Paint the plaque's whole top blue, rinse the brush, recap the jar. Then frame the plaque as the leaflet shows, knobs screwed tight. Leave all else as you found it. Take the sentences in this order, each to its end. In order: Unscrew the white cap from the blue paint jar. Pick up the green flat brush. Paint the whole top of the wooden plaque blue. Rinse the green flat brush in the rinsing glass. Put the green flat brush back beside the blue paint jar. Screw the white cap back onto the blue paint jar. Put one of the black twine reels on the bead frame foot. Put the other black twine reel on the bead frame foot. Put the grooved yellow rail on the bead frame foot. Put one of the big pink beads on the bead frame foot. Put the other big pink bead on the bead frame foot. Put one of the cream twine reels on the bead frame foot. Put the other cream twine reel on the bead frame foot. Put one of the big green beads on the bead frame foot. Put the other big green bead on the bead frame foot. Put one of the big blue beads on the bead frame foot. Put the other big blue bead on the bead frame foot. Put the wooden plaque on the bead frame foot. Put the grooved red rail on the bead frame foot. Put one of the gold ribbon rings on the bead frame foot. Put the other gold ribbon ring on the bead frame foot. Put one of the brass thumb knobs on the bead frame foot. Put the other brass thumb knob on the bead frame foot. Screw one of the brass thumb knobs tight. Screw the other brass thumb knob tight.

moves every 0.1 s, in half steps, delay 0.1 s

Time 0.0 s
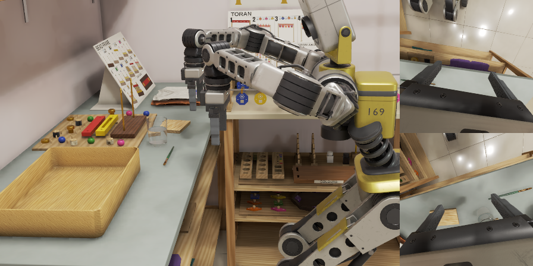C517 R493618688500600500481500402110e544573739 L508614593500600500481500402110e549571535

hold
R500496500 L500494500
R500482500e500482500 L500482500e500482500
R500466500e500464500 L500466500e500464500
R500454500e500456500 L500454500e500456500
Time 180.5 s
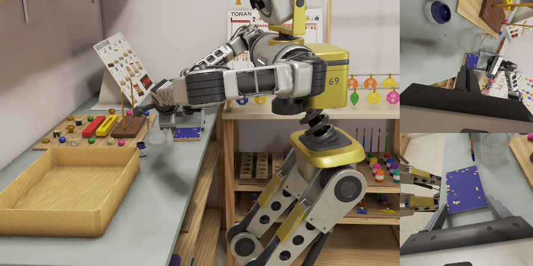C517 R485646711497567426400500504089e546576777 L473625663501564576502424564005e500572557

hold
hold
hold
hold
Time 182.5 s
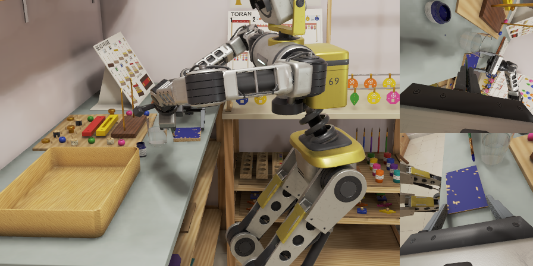C517 R485646711497567426400500504089e546576777 L473625663501564576502423564005e500572557

hold
hold
hold
hold
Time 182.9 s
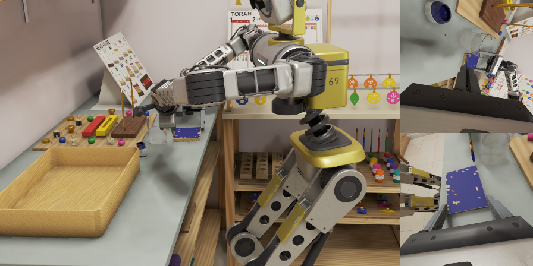C517 R485646711497567426400500504089e546576777 L473625663501564576502423564005e500572557

hold
hold
hold
hold
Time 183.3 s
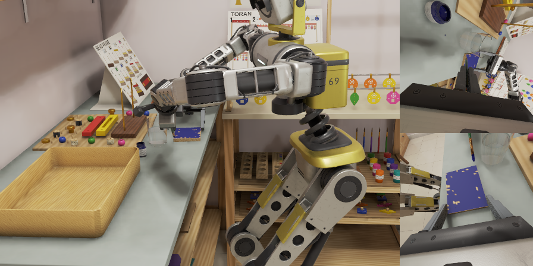C517 R485646711497567426400500504089e546576777 L473625663501564576502423564005e500572557

hold
hold
L500484500497500500500
L499466499494500500500
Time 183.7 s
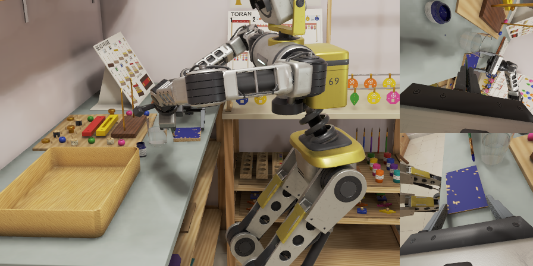C517 R485646711497567426400500504089e546576777 L473625663501565576502424565005e500571557

L500452497484500499500
L498444496475500501500
L494442492469500501500
L487448488466500501500
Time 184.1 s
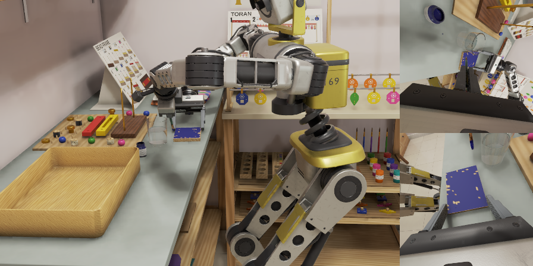C517 R485646711497567426400500504089e546576777 L472614662501575566502434575005e500556562

L473462483466502501500
L458476477466500501500
L445488471466500501500
L437498468466500501500
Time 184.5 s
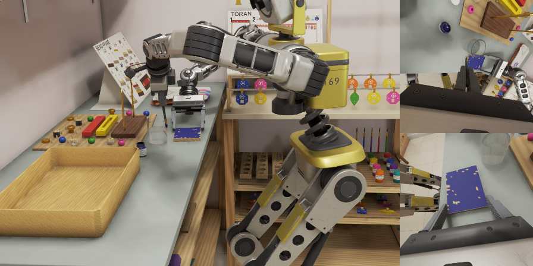C517 R485646711497567426400500504089e546576777 L465606658500589545503455589005e499547572

L435502467467500500500
L439502468469500501500
L454502476476500502500
L470504485485500502500
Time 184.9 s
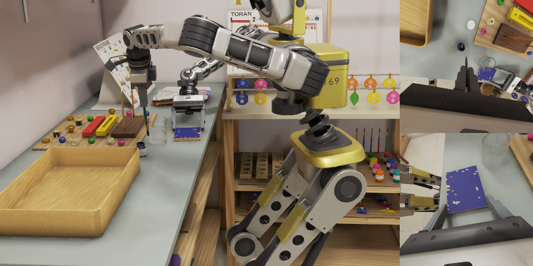C517 R485646711497567426400500504089e546576777 L451606650500598521504479598005e497547584

L484516493
L494528500
L500538506
L500542508
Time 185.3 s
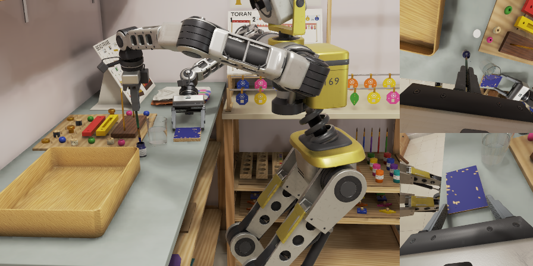C517 R485646711497567426400500504089e546576777 L448610650500598517504483598005e496549586

L500540508
L500532506
L500518503
L500502500
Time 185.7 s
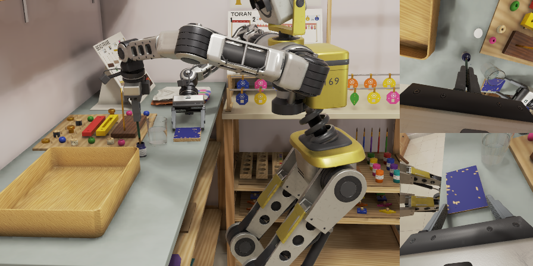C517 R485646711497567426400500504089e546576777 L449618651500598518504482598005e494553587

L500486497e506484503
L500472497e507480501
L500462494
L500458492
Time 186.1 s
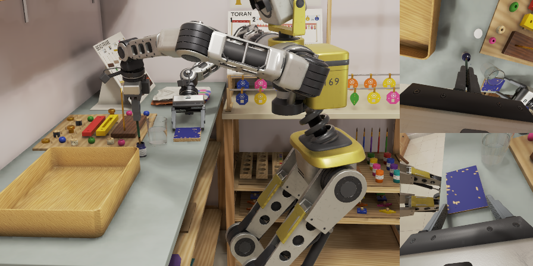C517 R485646711497567426400500504089e546577777 L449614651500598518504482598005e496549587

L500460492
L500466497
L510468510506500500500
L522468526513500498500
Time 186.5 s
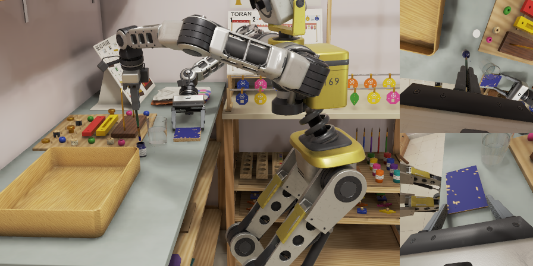C517 R485646711497567426400500504089e546577777 L449606650500598518504482598005e497546585

L538460547523500499500
L553456566530500500500
L565466580534500499500
L569486584535500497500
